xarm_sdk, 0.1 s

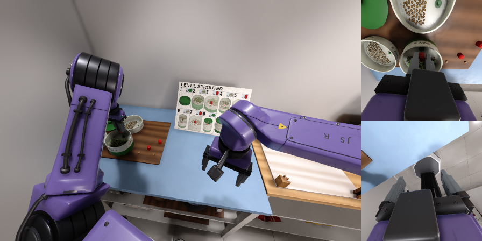R 358 23 239, 0 0 -100, 0 -100 0, 94. L 421 572 109, 0 0 -100, 19 -98 0, 18. Base. Camera 124 41 631, 66 35 -67, 47 -88 0
right.set_servo_cartesian([358.1, 23.4, 238.6, 180.0, 0.0, 0.0])
right.set_gripper_position(850)
left.set_servo_cartesian([421.0, 572.5, 109.1, 179.9, 0.3, 11.2])
left.set_gripper_position(162)
base.move(0.0, 0.0, 0.0)

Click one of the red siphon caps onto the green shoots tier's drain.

right.set_servo_cartesian([358.0, 22.7, 238.7, 180.0, 0.0, 0.0])
left.set_servo_cartesian([421.4, 573.8, 106.9, 180.2, -0.1, 11.2])
left.set_gripper_position(2)
base.move(0.2, 0.0, 0.0)
